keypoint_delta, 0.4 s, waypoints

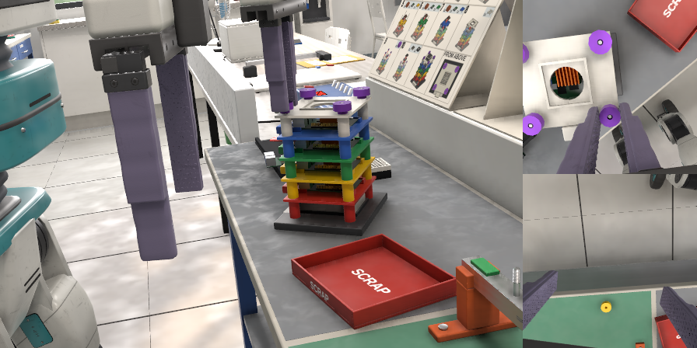R -87 171 476, 0 100 0, 4 0 100, 128. L 13 185 911, 0 100 0, -39 0 -92, 25. Base. Camera 379, -3 30 95, 99 11 0

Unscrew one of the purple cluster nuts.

R500500500 L500500500531500503469500497
